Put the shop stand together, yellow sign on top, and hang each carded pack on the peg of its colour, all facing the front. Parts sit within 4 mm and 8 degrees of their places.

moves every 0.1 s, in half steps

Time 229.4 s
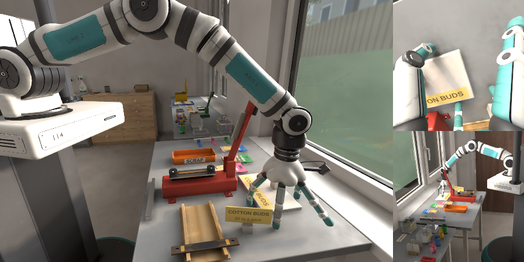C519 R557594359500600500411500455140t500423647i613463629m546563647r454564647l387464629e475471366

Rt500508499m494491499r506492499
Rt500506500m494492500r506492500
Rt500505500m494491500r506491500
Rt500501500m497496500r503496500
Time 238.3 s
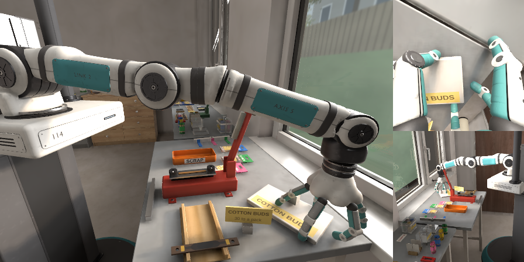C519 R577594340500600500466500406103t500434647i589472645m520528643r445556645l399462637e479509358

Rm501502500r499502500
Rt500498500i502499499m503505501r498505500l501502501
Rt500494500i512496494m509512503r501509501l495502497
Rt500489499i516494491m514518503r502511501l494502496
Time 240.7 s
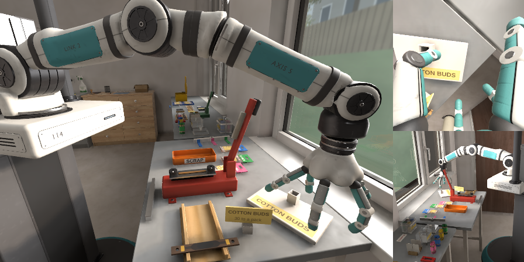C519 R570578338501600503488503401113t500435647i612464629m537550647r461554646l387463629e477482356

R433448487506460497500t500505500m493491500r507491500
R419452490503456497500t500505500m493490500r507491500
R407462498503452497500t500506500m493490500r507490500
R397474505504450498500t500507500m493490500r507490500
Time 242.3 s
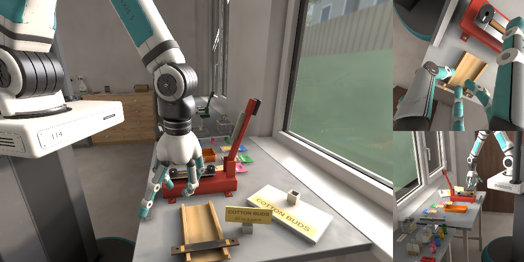C519 R485571348498600505597503476031t500474645i612464630m513518645r487518645l389464630e434424361

R402536520494450497500
R406540522496452496500t500506498i501500499m497496498r503495498l501500501
R420540521496460496500t500501500i504499496m500501500r499500500l500500501
R438540516497468497500i504499496
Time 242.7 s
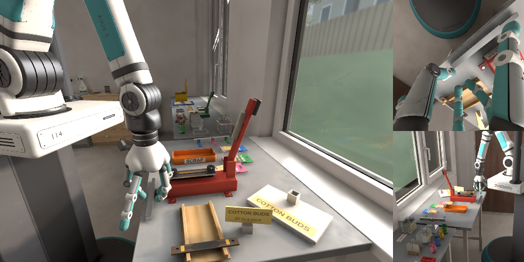C519 R467580353500600500600500509029t500477646i609465633m513518646r487518646l388463629e431422362

R465536508499482499500r498503501l499500500
R487528502500494500500
R496514499
Rl499500499
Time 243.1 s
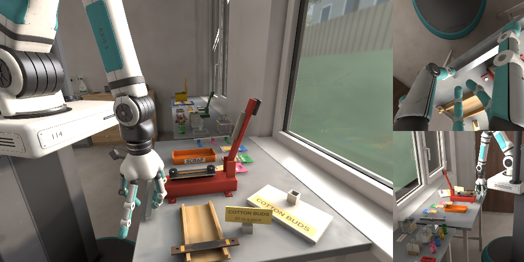C519 R464585353500600500599500515033t500475646i609465633m514520646r485520646l389464631e435425361

R499498499
hold
R499502499l498499498
R500516500
R501530499
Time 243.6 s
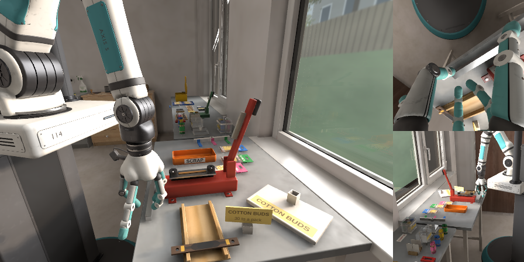C519 R464587353500600500599500514033t500475646i609465633m514520646r485520646l388464630e437426361

R501532499
R500526500t500502500m500499500r501499500
R497520500t500505500m498496500r503497500
R497516500
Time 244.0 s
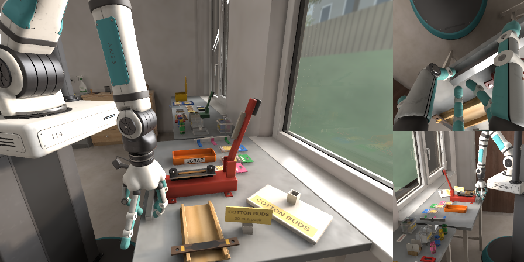C519 R464593353500600500599500514031t500477646i609465633m514519646r486519646l387463629e444431359

R499508499t500505500m497497500r503496500
Rt500505500m497497500r503496500
Rt500505500m497497500r502496500
Rt500505500m497496500r503496500
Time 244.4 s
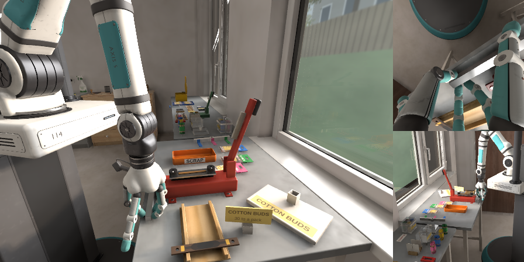C519 R464594353500600500599500514019t500484647i609465633m511515647r489515647l387463629e445432359

Rt500505500m497496500r503496500
Rt500501499m500499499r501499499
Rt500506495i502499498m497495496r503495496l502501501
Rt500512492i499500500m494491493r506491493l505502504
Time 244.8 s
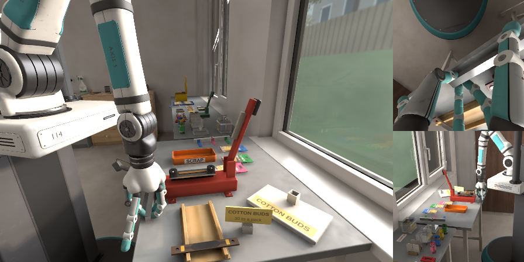C519 R464594353500600500599500514016t500485646i609465633m509514646r491514646l388463630e445432359

Rt500515491i496501503m493489493r507489493l507502506
Ri495501504r506490494l506502505
Ri496501503m495490494r505490494l504501503
Rl503501502
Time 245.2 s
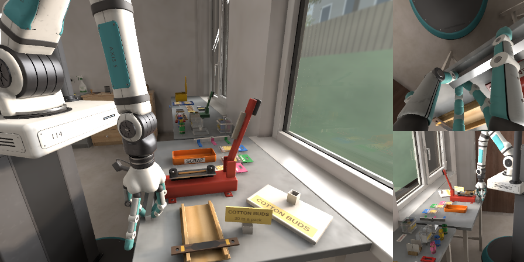C519 R464594353500600500599500514013t500486646i602467639m508513645r492513645l398467639e445432359

Ri499501501
hold
R498498496
R504498484m496489494r504489494
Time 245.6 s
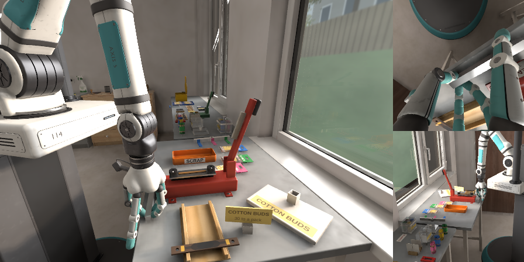C519 R464594353500600500599500514013t500486646i600468640m508513645r492513645l403468642e445432358

R510498469
R513498457
R514498450
R517498447
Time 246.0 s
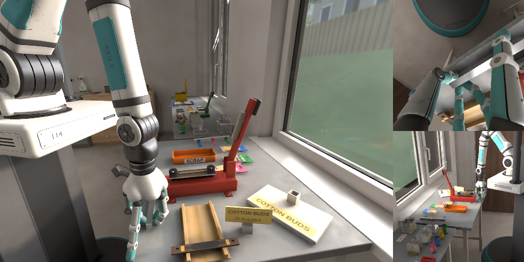C519 R467594345500600500599500514013t500486646i600468640m508513645r492513645l403469642e444433353

R517498450i499500500m497489494r503489494l497499498
R517498450497500500500
R517498450
R515498449i496501502m497489495
